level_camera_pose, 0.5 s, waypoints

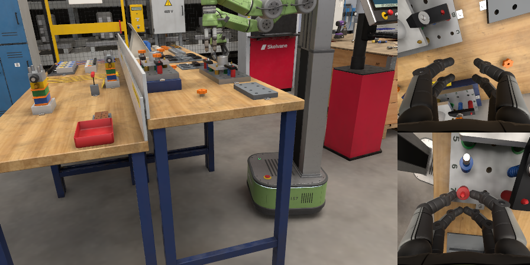R 118 285 1874, 10 98 -19, -92 2 -39, 21, tips 19 -19 147, 18 18 146, -18 5 147, -18 -8 146. L 48 166 1494, 0 100 0, 1 0 -100, 36, tips 18 26 147, 18 -26 147, -18 -26 147, -18 26 147. Base. Camera 1225, -1 37 93, 100 4 0
R529571718510598481408502461021t500500500i500500500m500500500r500500500 L512542624500600500501500400036t500500500i500500500m500500500r500500500 B500500500

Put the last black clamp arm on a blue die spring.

R529571718510598481408502461034t500495500i500507500m500517500r500485500 Li500499500
